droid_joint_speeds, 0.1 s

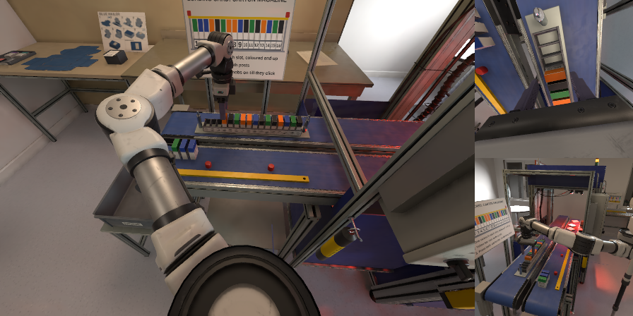R joints -47 106 91 72 75 95 -116, 840 107 993, -1 1 -100, 100 1 -1, 62. Torso joints 606. Base. Camera 248 6 1395, 66 5 -75, 8 -100 0

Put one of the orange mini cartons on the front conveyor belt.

[-0.01, -0.10, 0.07, 0.08, 0.07, -0.12, -0.04, 0.44, -0.001, 0.000, 0.000, 0.00]
